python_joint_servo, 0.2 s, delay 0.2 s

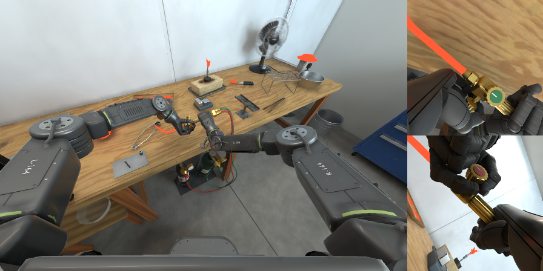R joints 74 14 -118 69 -51 -57 122, 686 13 882, 90 15 -40, 29 48 83, 0, tips 17 53 92, 17 37 54, 3 33 53, -8 30 49, -18 29 47. L joints 81 31 -98 68 128 -57 119, 594 41 885, 6 -97 -22, 17 -21 96, 0, tips 16 -30 94, 16 -41 93, 5 -38 48, -9 -36 47, -18 -35 43. Torso joints 688. Base. Head 0 49. Camera 134 1 1355, 66 0 -75, 0 -100 0
right.servo_j([1.291, 0.253, -2.066, 1.213, -0.894, -0.995, 2.129])
right.gripper.move(0.000)
right.move_thumb(0.017, 0.053, 0.092)
right.move_index(0.017, 0.037, 0.054)
right.move_middle(0.003, 0.033, 0.053)
right.move_ring(-0.008, 0.030, 0.049)
right.move_little(-0.018, 0.029, 0.047)
left.servo_j([1.412, 0.533, -1.719, 1.183, 2.236, -0.994, 2.081])
left.gripper.move(0.000)
left.move_thumb(0.016, -0.030, 0.094)
left.move_index(0.016, -0.041, 0.093)
left.move_middle(0.005, -0.038, 0.048)
left.move_ring(-0.009, -0.036, 0.047)
left.move_little(-0.018, -0.035, 0.043)
torso.move(0.688)
base.move(0.000, 0.000, 0.000)
head.move(0.001, 0.849)

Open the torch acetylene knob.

right.servo_j([1.285, 0.246, -2.066, 1.209, -0.890, -1.012, 2.108])
right.move_thumb(0.019, 0.063, 0.085)
right.move_index(0.017, 0.038, 0.052)
right.move_middle(0.003, 0.034, 0.050)
right.move_ring(-0.009, 0.034, 0.047)
right.move_little(-0.017, 0.032, 0.044)
left.servo_j([1.403, 0.541, -1.709, 1.192, 2.244, -0.978, 2.077])
left.move_thumb(0.019, -0.058, 0.071)
left.move_index(0.021, -0.021, 0.072)
left.move_middle(0.005, -0.038, 0.054)
